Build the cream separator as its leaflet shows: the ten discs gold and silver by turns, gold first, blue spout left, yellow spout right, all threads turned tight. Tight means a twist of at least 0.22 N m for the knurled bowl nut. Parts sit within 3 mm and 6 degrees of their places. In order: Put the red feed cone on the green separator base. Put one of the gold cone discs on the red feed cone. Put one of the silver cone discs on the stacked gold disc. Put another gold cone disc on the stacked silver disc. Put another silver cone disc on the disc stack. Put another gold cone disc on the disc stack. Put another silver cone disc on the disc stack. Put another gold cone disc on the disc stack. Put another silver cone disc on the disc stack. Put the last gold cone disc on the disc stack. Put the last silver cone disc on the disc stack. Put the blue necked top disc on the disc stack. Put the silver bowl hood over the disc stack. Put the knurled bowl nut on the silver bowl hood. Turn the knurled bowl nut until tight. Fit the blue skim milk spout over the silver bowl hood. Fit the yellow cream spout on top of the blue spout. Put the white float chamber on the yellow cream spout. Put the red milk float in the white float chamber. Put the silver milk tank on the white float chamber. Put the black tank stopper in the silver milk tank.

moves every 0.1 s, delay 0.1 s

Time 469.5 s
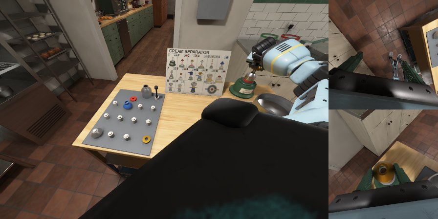C548 R648588420553571547566500425058e619550316 L358558241500600500577500564110e377525169 E460548

R500522500
R499519500
R500513499
R500507499
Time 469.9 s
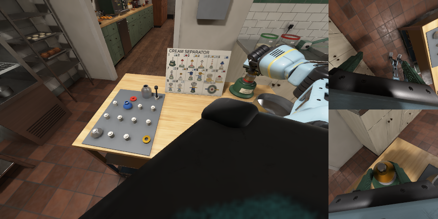C548 R648598420553571547566500425058e619550317 L358558241500600500577500564110e377525169 E460548

hold
hold
hold
R501501500500500500514
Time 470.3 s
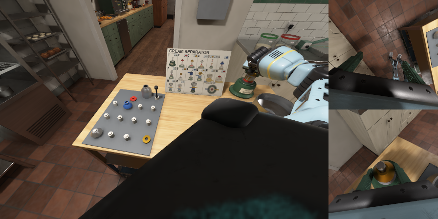C548 R648598420553571547566500425058e619550317 L358558241500600500577500564110e377525169 E460548

hold
hold
hold
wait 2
R499485500
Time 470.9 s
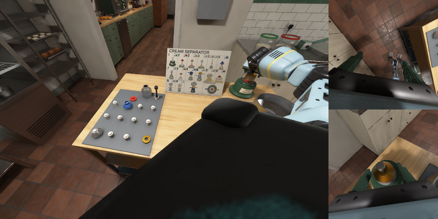C548 R649598419553571547566500425072e619550317 L358558241500600500577500564110e377525169 E460548

R499469500
R495457499e501501498
R489452498500499500503e500502499
R478456495500497500500
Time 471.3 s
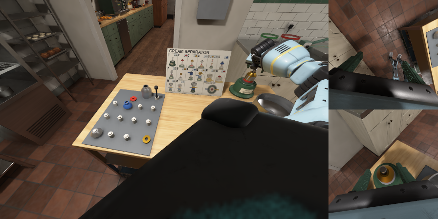C548 R648587419553571547566500425072e619550316 L358558241500600500577500564110e377525169 E460548

R467465492500495500500
R453481489500492500500
R442495486500490500500
R437507484500490500500e505506492
